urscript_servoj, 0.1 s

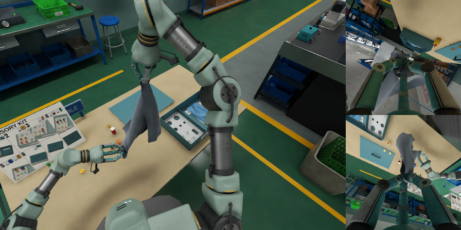R joints 133 17 -88 54 -124 147 51, 520 -119 661, 18 11 -98, -43 90 3, 0, tips 0 -5 148, 9 5 149, -6 4 149. L joints 44 39 -48 100 -90 62 80, 500 37 235, 8 -92 -37, 47 36 -80, 2, tips 0 9 146, 8 -6 146, -7 -4 146. Torso joints 455. Base. Camera 14 -30 1062, 59 -25 -77, -33 -94 5
servoj([2.3211, 0.2886, -1.5328, 0.9427, -2.1644, 2.5660, 0.8948]) # right
rq_move(255) # right
set_thumb([0.000, -0.005, 0.148]) # right
set_index([0.009, 0.005, 0.149]) # right
set_middle([-0.006, 0.004, 0.149]) # right
servoj([0.7693, 0.6778, -0.8420, 1.7425, -1.5721, 1.0823, 1.3907]) # left
rq_move(252) # left
set_thumb([0.000, 0.009, 0.146]) # left
set_index([0.008, -0.006, 0.146]) # left
set_middle([-0.007, -0.004, 0.146]) # left
set_torso([0.455])
set_base([0.000, 0.000, 0.0000])

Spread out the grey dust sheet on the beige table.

servoj([2.3221, 0.2880, -1.5343, 0.9413, -2.1640, 2.5667, 0.8932]) # right
rq_move(239) # right
set_thumb([0.000, 0.010, 0.140]) # right
set_index([-0.010, -0.006, 0.136]) # right
set_middle([0.013, -0.007, 0.136]) # right
servoj([0.7700, 0.6778, -0.8426, 1.7422, -1.5730, 1.0826, 1.3903]) # left
rq_move(192) # left
set_thumb([0.000, -0.019, 0.126]) # left
set_index([-0.024, 0.014, 0.116]) # left
set_middle([0.026, 0.015, 0.114]) # left
set_base([0.000, 0.000, -0.0001])
